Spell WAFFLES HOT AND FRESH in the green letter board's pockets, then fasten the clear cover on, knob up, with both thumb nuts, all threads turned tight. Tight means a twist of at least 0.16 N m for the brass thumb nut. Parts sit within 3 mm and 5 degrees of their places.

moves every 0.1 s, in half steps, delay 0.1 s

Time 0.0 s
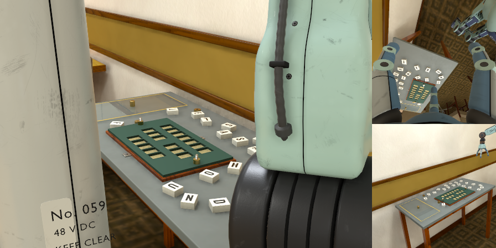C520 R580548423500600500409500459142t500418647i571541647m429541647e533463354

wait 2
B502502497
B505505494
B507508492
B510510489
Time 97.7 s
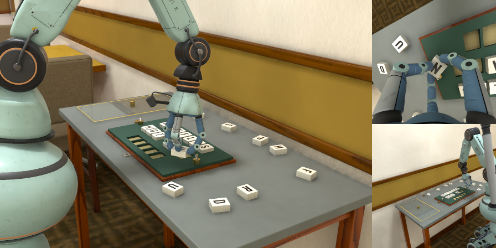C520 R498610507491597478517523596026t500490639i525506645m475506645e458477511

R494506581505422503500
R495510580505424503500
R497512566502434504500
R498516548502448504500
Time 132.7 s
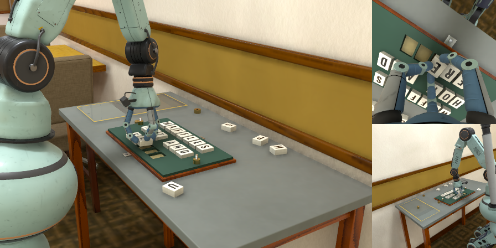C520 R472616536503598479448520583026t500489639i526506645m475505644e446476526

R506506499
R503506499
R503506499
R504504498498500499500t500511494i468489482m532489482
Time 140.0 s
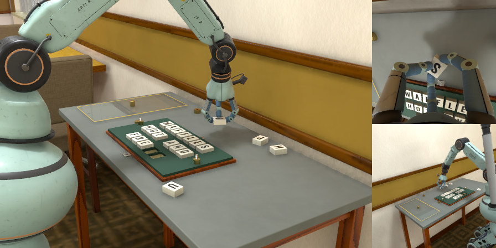C520 R526612572497596528521528406026t500489639i525506645m475506645e471494526

R449494457498398499500
R449496454498398499500
R449496454499398497500
R448496456499400497500
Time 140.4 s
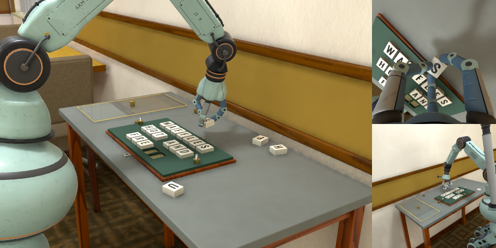C520 R515611562481596519580526446026t500489639i525506645m475506645e469491524

R448498456499400497500
R449500454499400497500
R450500455501402498500
R449500457500400500500
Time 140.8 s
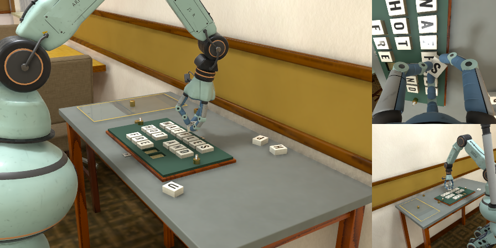C520 R503611552476597502596523515026t500489639i525506645m475506645e465487524

R448500456500398500500
R449500457501400498500
R451502458503402499500
R452502456502402501500
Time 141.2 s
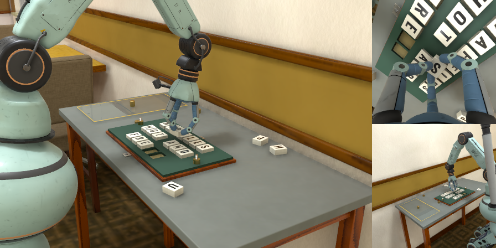C520 R493611542482597487560521577026t500489639i525506645m475506645e457481524

R452504456502400501500
R453506459501400503500
R455506463501404503500
R462508470501418503500
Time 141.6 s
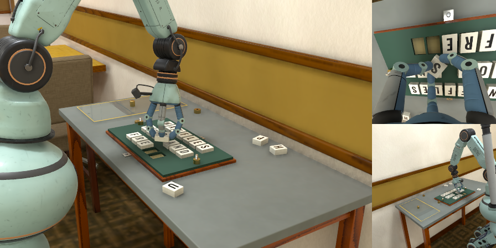C520 R483613532495598479491521597026t500489639i525506645m475506645e450476522

R472510478501434503500
R483512485502456501500
R493512493500476500500
R497508498
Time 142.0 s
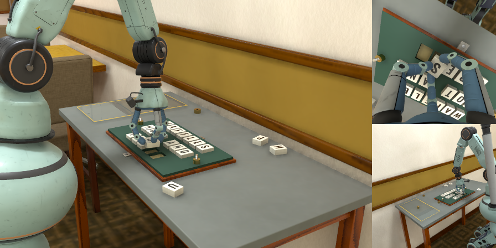C520 R478615527503598479450519585026t500489639i525506645m475506645e448475522

hold
hold
hold
hold
R503504499497498501500
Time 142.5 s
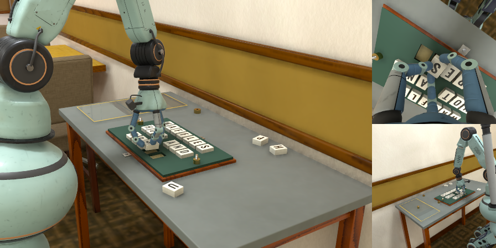C520 R477616527504598479449520583026t500489639i525506645m475506645e448475522

R503508499496498500500
R503508499
R503508499
R503506499
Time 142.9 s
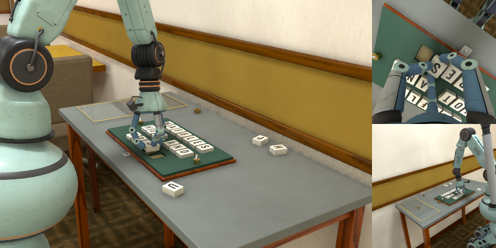C520 R478617527504597477448522583026t500489639i525506645m475506645e450476524

R506504499498500499500t500510494i468489482m532489482
R503504499497500493500t500504498i488496496m512496496
R497506501494500487500t500499500i501500500m499500500
R494508501493500481500t500496500i502501500m498501500
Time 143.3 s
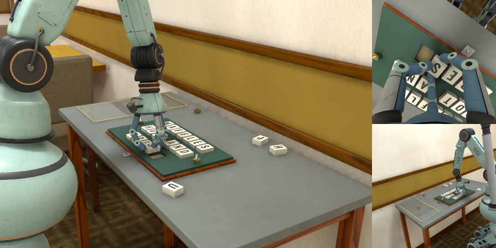C520 R478618527508596475449526582028t500489639i527507645m474507645e450477525

R494508501493500481500t500494501i503502500m496502500
R496502502t500485504i504507500m494508501
R497494501t500484506i505508501m492509502
R500486500t500487505i506509502m492510502
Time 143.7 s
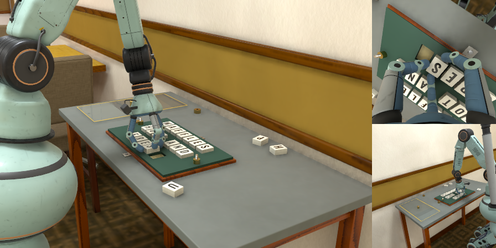C520 R478618527516594472452533581044t500475643i531512645m470511645e448477527

R500482500t500492503i500507501m495510502
R500486500i497503501m502505501
Rt500497501m505500500
hold
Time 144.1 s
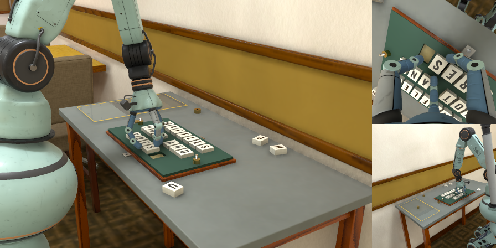C520 R478616527516594472452533581054t500467646i531518647m468519647e446475526

hold
R514486500501502498500t500495500i503502500m497501500
R535476501
R564476502500504500500
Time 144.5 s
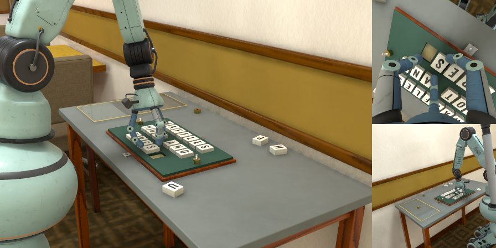C520 R481613527517595472453533582058t500463647i532518647m468518647e446474524

R592482503500506500500m499501500
R613488504500508500500
R624492504500508500500
R627496504501508498500
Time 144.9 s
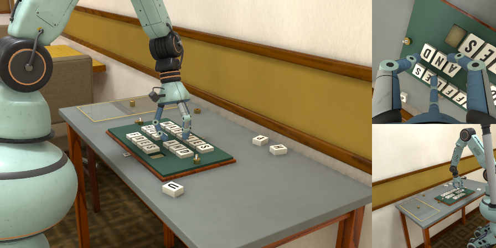C520 R504610528514595471457532584061t500462647i533519647m467519647e454479523

R627496504501508498500
R624498504501508498500
R627500504501508498500
R624502504499508497500
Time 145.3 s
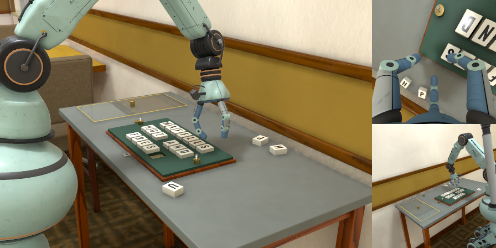C520 R531609529512595471462531587061t500462647i533519647m467519647e467489523

R629504505499508497500
R627508504501508498500
R624512504501508498500
R607516503502506497500
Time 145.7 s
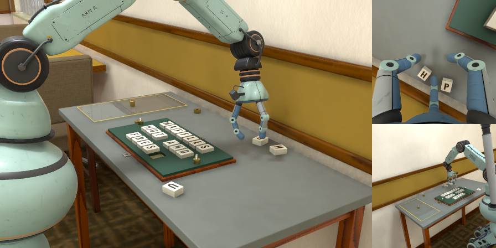C520 R558610530510595471468531589061t500461647i533519647m467519647e482507523

R581518503502504497500
R548518502499504497500
R524520503
R509514501
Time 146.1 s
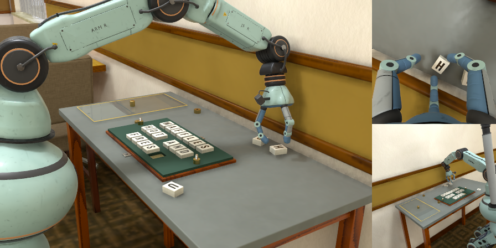C520 R570614531510595471471531590061t500461647i533519647m467519647e489522522

hold
hold
hold
hold
